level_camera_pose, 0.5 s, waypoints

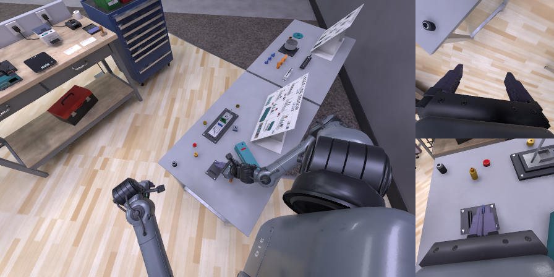R 61 849 288, -58 69 44, 61 0 79, 5. L -256 748 100, 3 100 3, 5 3 -100, 94. Base. Camera 895, 0 88 47, 100 0 0
R515712322442569544561500579005 L436687275503600503505503400094 B500500500

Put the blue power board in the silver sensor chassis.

R517697340442569544561500579000
